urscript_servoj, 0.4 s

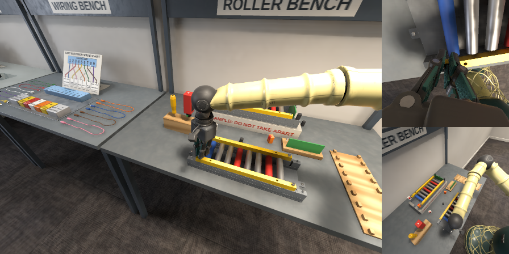R joints 114 22 76 116 108 77 -55, 566 87 85, -1 -1 -100, -59 -81 1, 10. Torso joints 529. Base. Camera 134 21 541, 77 20 -61, 25 -97 0
servoj([1.9810, 0.3785, 1.3300, 2.0231, 1.8925, 1.3471, -0.9555])
rq_move(233)
set_torso([0.529])
set_base([0.000, 0.000, 0.0000])

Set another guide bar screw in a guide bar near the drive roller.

servoj([1.9793, 0.3797, 1.3280, 2.0244, 1.8894, 1.3441, -0.9551])
rq_move(237)
set_base([0.000, 0.000, -0.0002])
